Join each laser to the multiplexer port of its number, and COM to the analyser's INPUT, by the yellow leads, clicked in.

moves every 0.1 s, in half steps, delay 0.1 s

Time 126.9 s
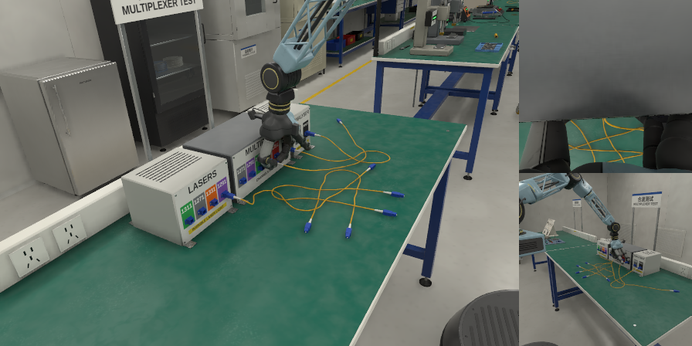C527 R502637522492599511561496579006t500484657i530626656m500513660r470626656e570486461

R495500503
R500500500
R503500497
R503500497
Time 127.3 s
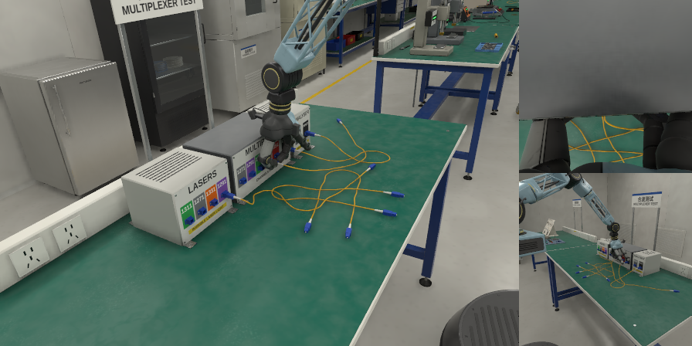C527 R502637522491599512561496579006t500484657i530626656m500513660r470626656e570484461

hold
hold
hold
Rt500511494i500500499m500480489
Rt500500499m500499500
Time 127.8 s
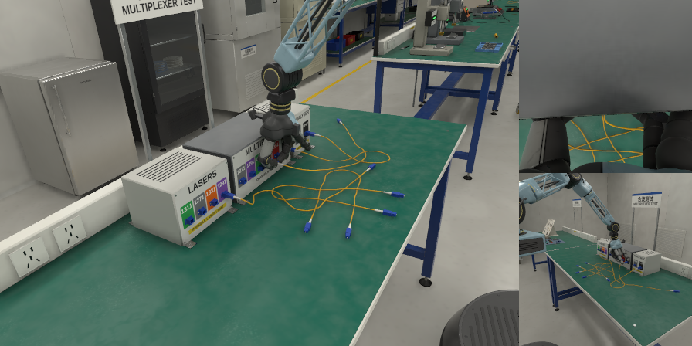C527 R503637522491599512562496579006t500484657i530626656m500513660r470626656e570485461

Rt500499500i500501499m500500501
R501502498m500500499
Rt500499500m500500499
Ri500503497m500500499
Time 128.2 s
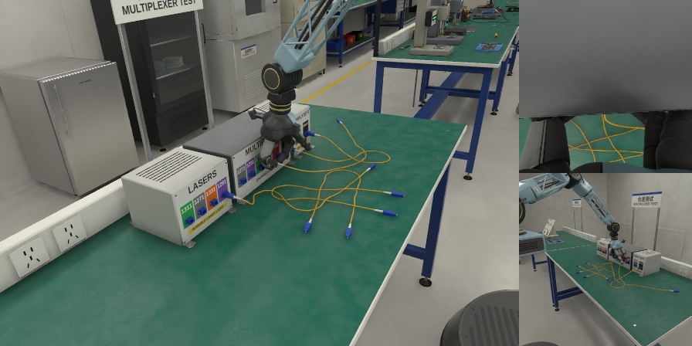C527 R503637522491599512562496579010t500482657i530624658m500515661r470626656e570485461

Rt500495500i500502498m500504500
Rt500491500m500508499r500499501
Rt500493500i500502499m500508499
Rt500497501m500504500
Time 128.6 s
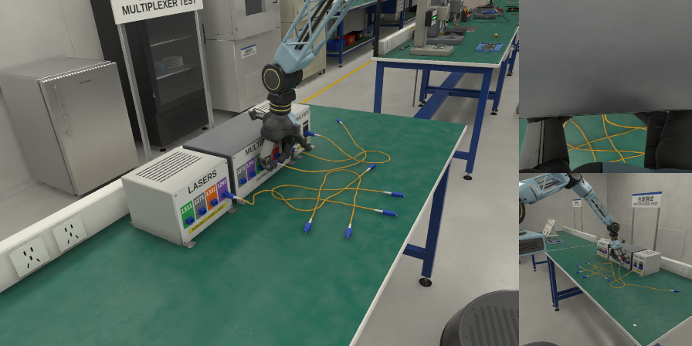C527 R503637521491599512562496579023t500476657i530624658m500521660r470626656e570485461

Rt500500501i500501499
Rt500501501m500499501
R508494496m500499500
R519484490
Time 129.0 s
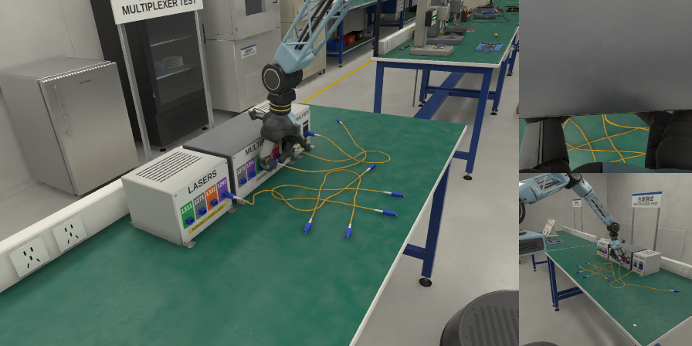C527 R503637521491599512562496579023t500476658i530625657m500522660r470625656e570484461

R534474481500488500500
R543466476503470500500
R554464475504450501500
R559466476508436506500
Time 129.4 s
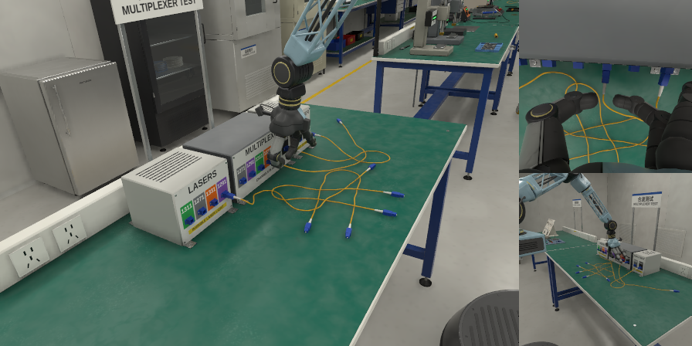C527 R511631517489599512546495589023t500476658i530625657m500522660r470625656e576472462

R559470478511430512500
R554476482513432513500
R548480482514434511500
R551484482518432510500
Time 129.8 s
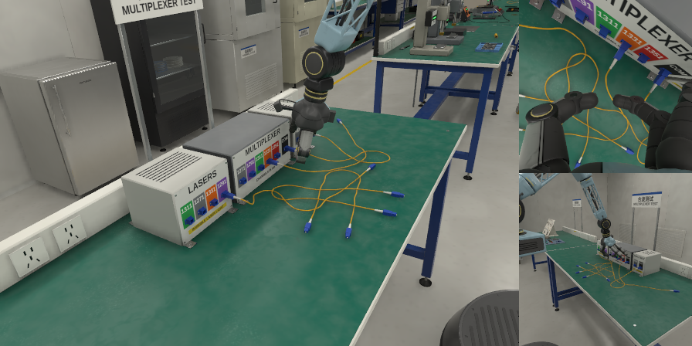C527 R522625513475596512500488599023t500476658i530625657m500522660r470625656e588457478

R558484480521428506500
R560488477522426502500
R560492477524426496500
R562496478525426492500
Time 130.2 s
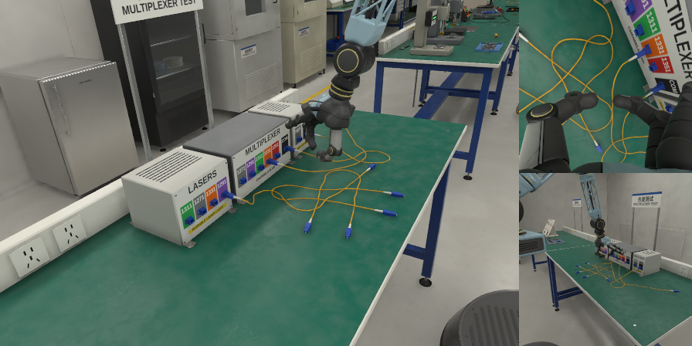C527 R533623508467594512452472583023t500476658i530625657m500522660r470625656e597450487

R564498475524426489500
R566498476523426488500
R565500478523426488500
R565502478523426488500
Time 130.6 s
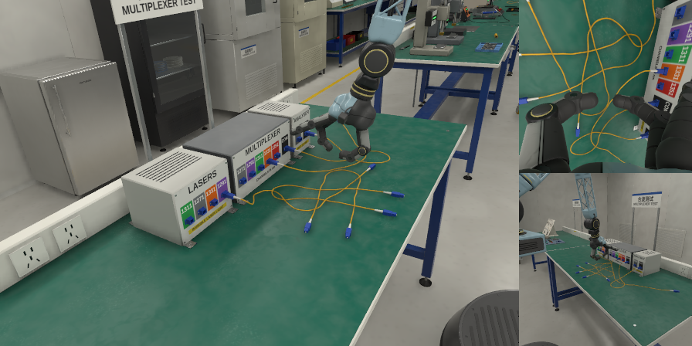C527 R546622503468594510415467541023t500476658i530625657m500522660r470625656e600446484

R563504476523426488500
R564508475523426488500
R563510476521426486500
R562514478518426481500
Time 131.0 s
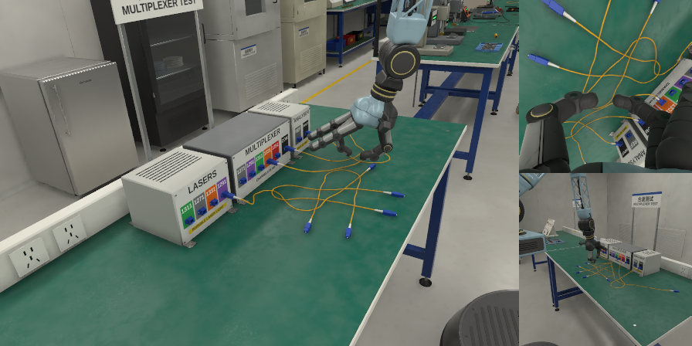C527 R559623498470595509405472487023t500476658i530625657m500522660r470625656e600444477

R558516480513428474500r500499500
R555520480507430469500
R549524484501434467500
R540526489496442471500
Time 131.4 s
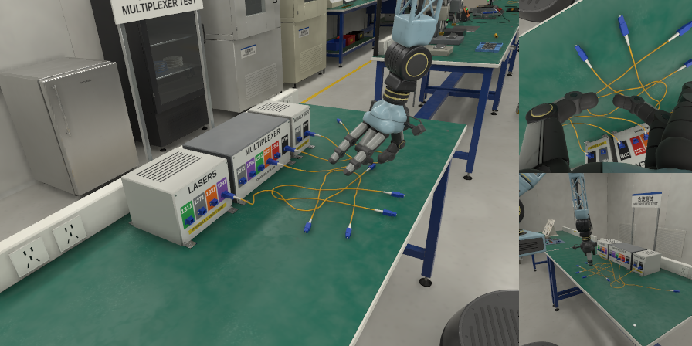C527 R571627493486599503420491440023t500476658i530625657m500522660r470624657e600445481

R530526491492452475500r500501500e514526607
R528526491491458480500
R526538487490458481500
R526552490490454484500
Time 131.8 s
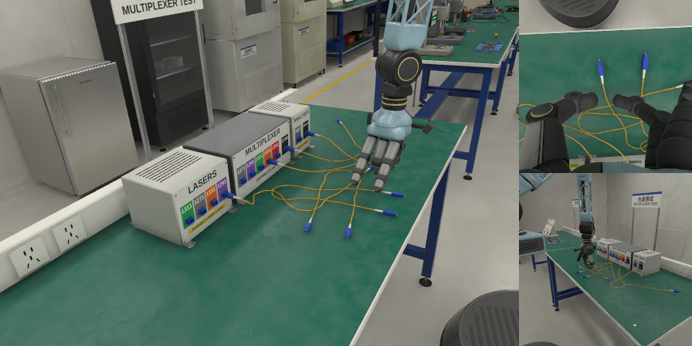C527 R577633491501600496443497418023t500476658i530625657m500522660r470625656e601451499

R518556494492466488500
R511550496
R503532497
hold
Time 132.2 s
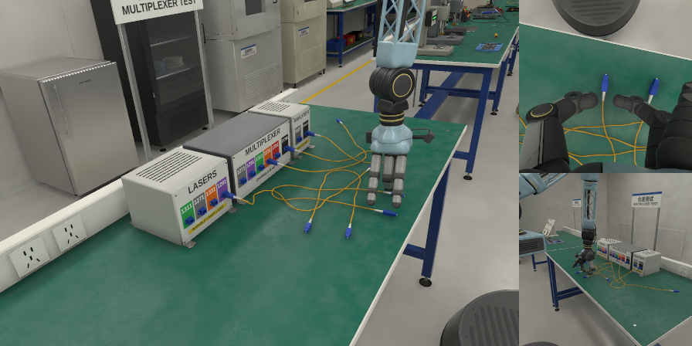C527 R580643490507599493457497410023t500476658i530625657m500522660r470625657e596461506

hold
R502498501
hold
R500504500499502502500
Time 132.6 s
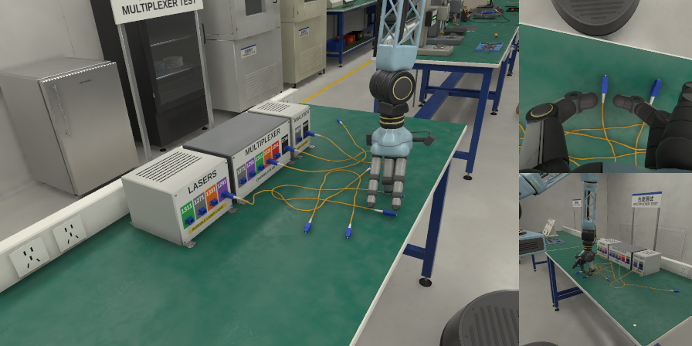C527 R580643490507599493456497410023t500476658i530625657m500522660r470625657e596461505

R503512500500512503500
R506522499500518503500
R503526497
R501526498500504500500
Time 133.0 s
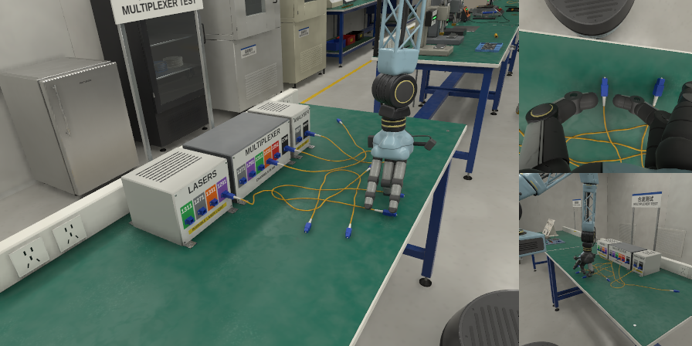C527 R581647490505600492449496414023t500476658i530625657m500522660r470625657e593463503

R500522500
R500516500
hold
hold
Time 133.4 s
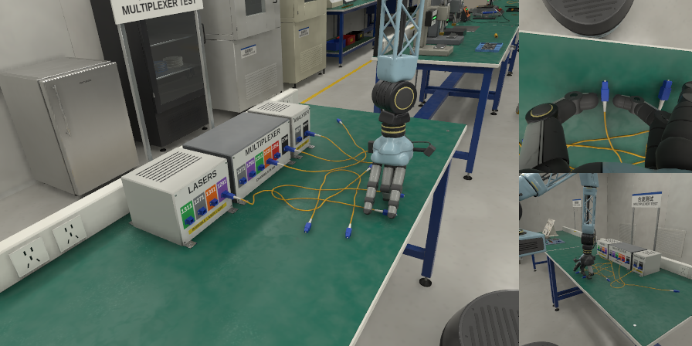C527 R581650490505600493449496414022t500477657i530625657m500522660r470625657e591466502

hold
Rt500503501m500496500
Rt500504501m500495500
hold
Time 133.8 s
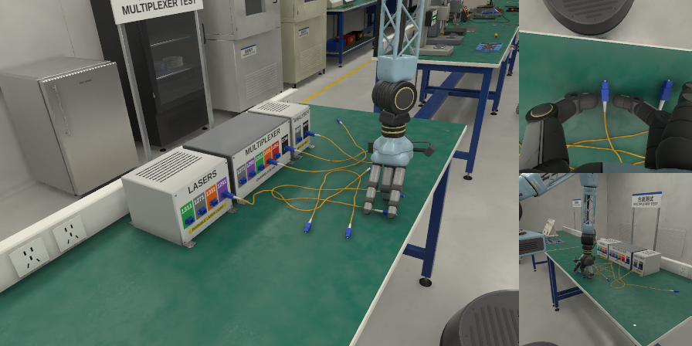C527 R581650490505600493449497414018t500478657i530625657m500519660r470625657e591466502

Rt500503501m500496500
Rt500502501m500496500
Rt500502501m500496500
Rt500503501m500496501
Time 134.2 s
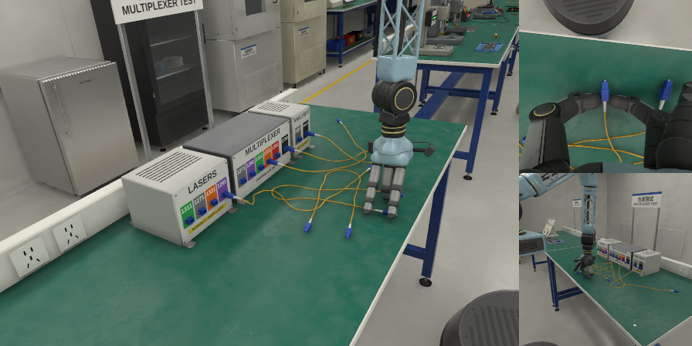C527 R581650490505600493449497414011t500481657i530625657m500515660r470625657e591466502

Rt500499500m500498499
Rt500508496i500496503m500485491r500497502
Rt500516490i500493506m500474481r500494505
Rt500520487i500493506m500469476r500493506
Rt500519489i500492506m500470478r500492506
